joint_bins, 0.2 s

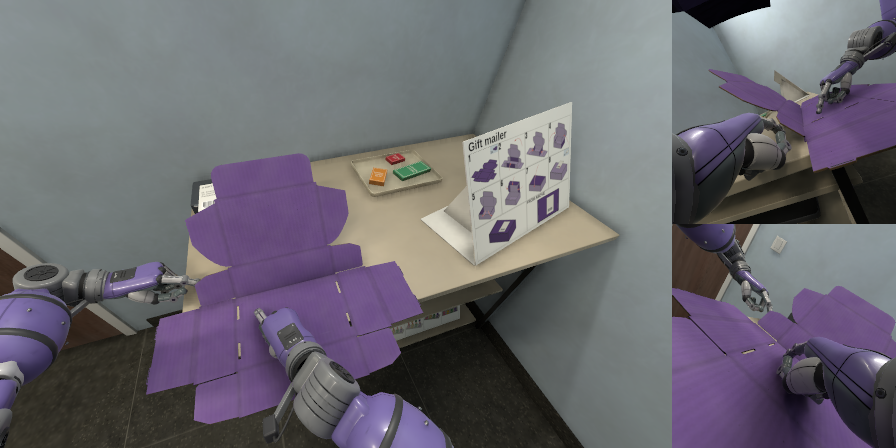R joints 24 10 -59 107 -18 -45 30, 351 146 805, 29 25 -92, 72 58 38, 0, tips 33 78 94, 29 111 121, 5 41 64, -10 38 59. L joints 31 41 11 55 103 -90 -91, 411 378 818, 10 -48 -87, -50 73 -47, 0, tips 33 -78 94, 29 -110 121, 5 -40 64, -10 -38 59. Torso joints 468. Base. Camera 148 6 1358, 70 6 -72, 9 -100 0

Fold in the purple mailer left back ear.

128 128 128 128 128 128 128 0 128 128 128 128 128 128 128 128 128 128 128 128 136 129 121 118 126 121 137 0 128 128 128 128 128 128 128 128 128 128 128 128 128 128 128 128
